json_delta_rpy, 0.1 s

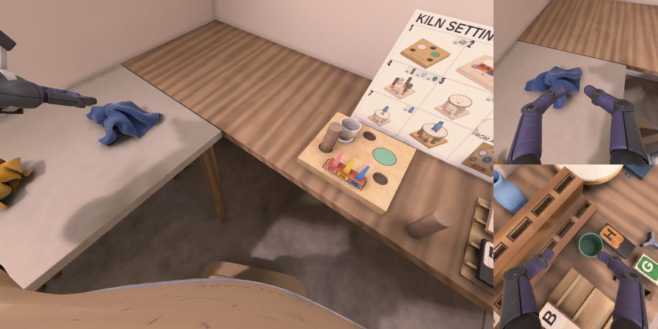R 243 -854 96, 6 -52 -86, -99 -13 1, 70, tips 0 -44 146, 0 43 146. L 392 431 191, 73 -13 -67, -17 -98 0, 25, tips 0 21 146, 0 -21 146. Base. Camera 94 12 478, 56 10 -82, 18 -98 0

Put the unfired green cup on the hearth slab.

{"right": {"position": {"x": -6.2, "y": -10.6, "z": -6.1}, "rotation": {"roll": 0.1, "pitch": -0.3, "yaw": -0.6}, "grip": 0.56}}
